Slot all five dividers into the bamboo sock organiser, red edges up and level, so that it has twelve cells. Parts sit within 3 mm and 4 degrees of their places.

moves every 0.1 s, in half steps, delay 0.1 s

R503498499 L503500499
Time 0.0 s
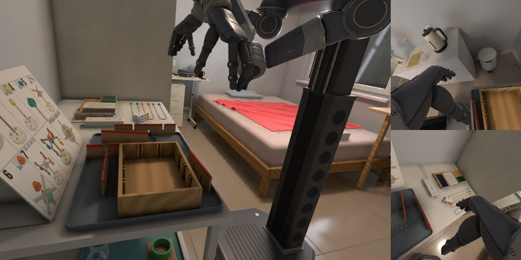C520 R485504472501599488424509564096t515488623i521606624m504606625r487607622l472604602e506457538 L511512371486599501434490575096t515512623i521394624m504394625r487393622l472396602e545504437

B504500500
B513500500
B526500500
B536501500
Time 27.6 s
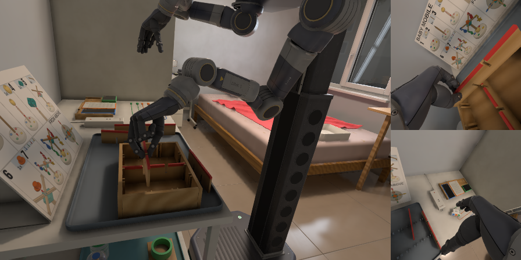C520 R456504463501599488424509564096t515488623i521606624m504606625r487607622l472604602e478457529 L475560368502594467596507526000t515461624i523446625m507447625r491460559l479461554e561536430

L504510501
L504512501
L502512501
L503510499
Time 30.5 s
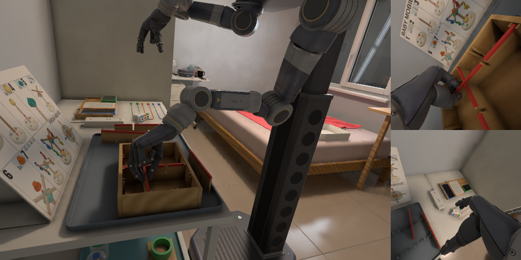C520 R456504463501599488424509564096t515488623i524605624m506606625r490540569l479539563e478457529 L475577368503593464596507526000t515461624i523446625m507447625r491460559l479461554e568538426

R503498499502494501500t500512501i500485501m500488500e502492501 Lt500495498i499503499m500503499l500501500
R501498498503488499500t500511501i500486501m500488500e506480506 L503498499t500501500i500499500m500499500l500499500
R499500497505478498500t500513500i500489500m500488500e509474510 Lt500502500i500498500m500498500l500499500
R499498497507470498500t500512500i500489500m500488500 Lt500503500i500497500m500497500
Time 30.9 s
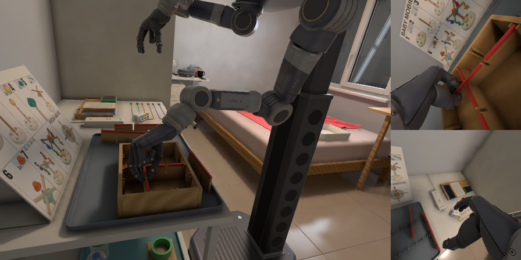C520 R456504463503599490418508557076t515500624i524590626m506594625r490540566l479539560e479453530 L475577368503593464596506526003t515463624i523445625m508445626r490460559l479461554e567538426

R501498498507466498500t500513500i500489500m500488500 L504496499t500504500i500496500m500496500
R499498497507464498500t500513500i500489500m501488500e509494516 L502494501t500508500i501492500m499491500r500500503l500500502
R499500497507464498500t500511500i500488500m501488500 L502488501t500506500r500500504l500500503
R499504497508464501500t500510500i500488500m500488500e504514514 L503480499r500501504l500500503
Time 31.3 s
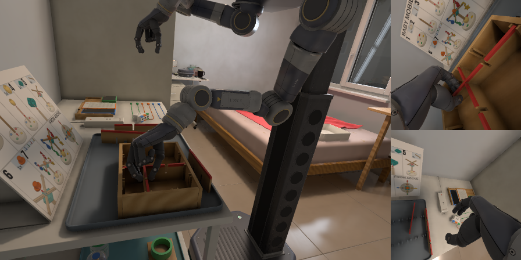C520 R455504463506600497406507534046t515516624i524576626m507578625r490540566l479539560e481452533 L475576368503593464596506526017t515470624i523438625m507437625r491460561l479461556e567538426

R499512496508464501500t500509500i500489500m500488500 L503460499r500500502l500499503
R499522496508464501500t500509500m500493500 L505440498499502502500r500500502l501500502e480492514
R501530496508464503500t500508500m500495500 L510428489499506504500r500500502
R501536496508464503500t500503500m500496500 L521426477499512504500l500500501
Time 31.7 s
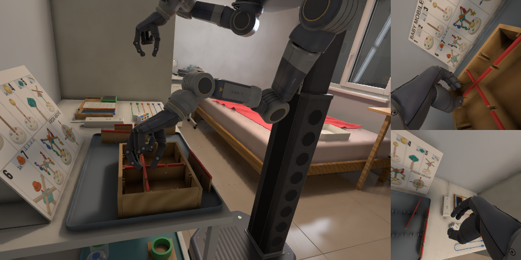C520 R455509462505600506400505507025t515526624i524565626m506567625r490540566l479539560e482456536 L475564367501593464597508524020t515471624i524436625m507435625r491460564l479461558e565537428

R501538496508464503500i500499500m500499500 L533426461498520506500r499500502l500500501
R501538496508464503500t500504499i499497499m500497499r500501499l500500499 L543426449499528508500
R501538496507464505500t500502500i500500499m500499500r500501500l501500500e509514518 L547424444499532510500
R499538496507464505500i500501500e509512518 L550426441499530510500
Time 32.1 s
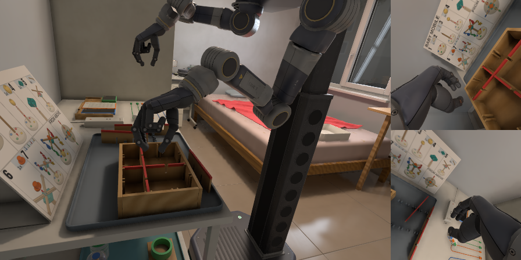C520 R454517462501599513402503479019t515530624i523563625m506564625r490540566l479539559e484460540 L483547357489592464599514505020t515471624i524436625m507435625r490460566l479461559e564540419

R501536496507464505500e509516516 L547430442501530511500e422486475
R501536498505466504500e509518518 L545434444501530511500e392472471
R501538498504466506500e511516518 L546446440501530511500e395468449
R500538500506464506500 L549464437501532509500e412470423
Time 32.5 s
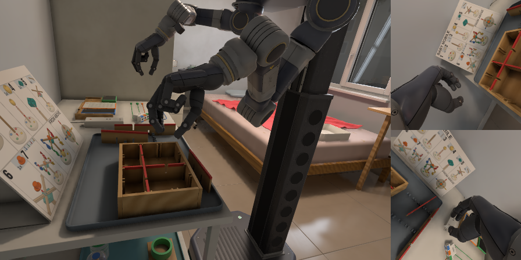C520 R453526462493598517411502454020t515529624i524565626m506564625r490541566l479539560e486463544 L492533345473591468596522482020t515471624i524436625m507435625r490460566l479461560e544536412

R501536498506464506500 L552480435501532509500e434472409
R503536497504464508500 L551494437503530510500
R503532499502468507500 L545500444503526510500e487488411
R502528501502474505500 L539498450502522507500e538512414
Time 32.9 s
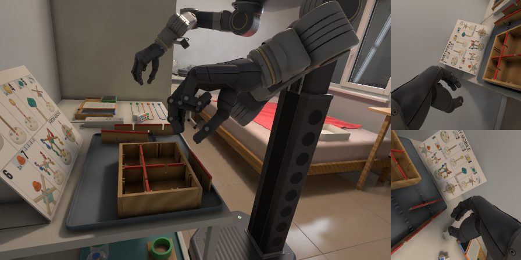C520 R453534461484597517427500432020t515529624i524565626m506564625r490541566l479539560e489467547 L501530332460589477587529461020t515471624i524436625m507435625r490460566l479461560e535531392

R500526500502476505500 L534498457502520505500e576528416
R502528501502474505500 L535502459504520506500e586524422
R502530501502472505500 L535502459504520508500e582514427
R500532500502468507500 L531502464504518508500e569504441
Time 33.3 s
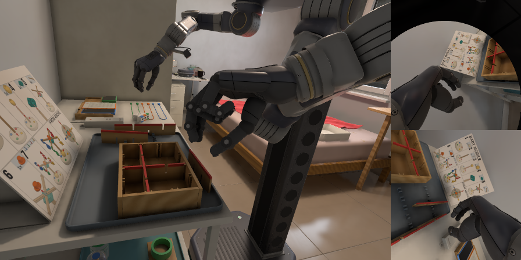C520 R452541461477596516442499418020t515529624i524565626m506564625r490541566l479539560e490468549 L508530323453587486579534448020t515471624i524436625m507435625r490460566l479461560e551536374

R500536500501466509500 L523502476502514505500e549498458
R499538502501466509500 L513500486501508503500e527496476
R501540503499464508500 Le510498489
R499540502499464508500
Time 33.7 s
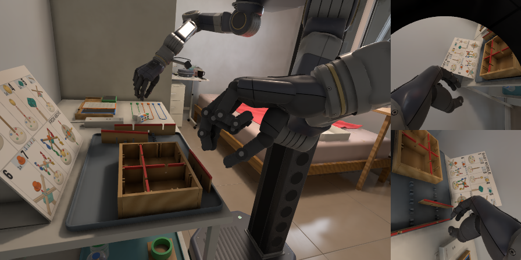C520 R452549461467594509466497406020t515529624i524565626m506564625r490541566l479539560e491469551 L511531319451587492574537443020t515471624i524436625m507435625r490460566l479461560e558535368

R499538502499464508500
R499538502499464508500
R499538502499464508500
R501538503497464508500 L502498501
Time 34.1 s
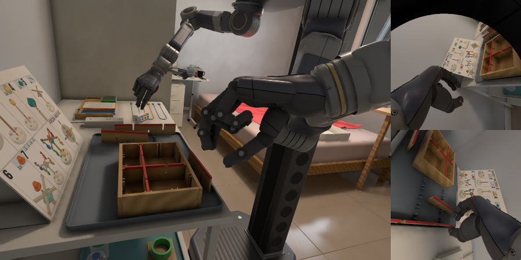C520 R451558461460592499494496400020t515529624i524565626m506564625r490541566l479539560e488465547 L511531319451587491574536443020t515471624i524436625m507435625r490460566l479461560e558535368

R499538502497464508500
R499538502497464508500
R499534502495464507500
R501526503496472505500
